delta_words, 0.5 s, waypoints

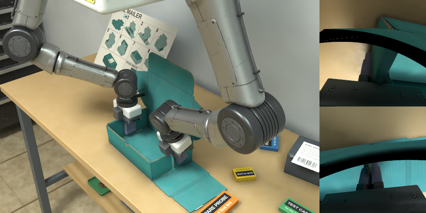R 60 732 885, 24 95 20, 63 0 -78, 3. L -109 746 1052, 0 100 0, 62 0 -79, 10. Base. Camera 773, 0 53 85, 100 0 0

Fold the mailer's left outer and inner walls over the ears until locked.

R down 1 tipaway 0 close 3 L down 10 tipaway 0 close 1 B500500500
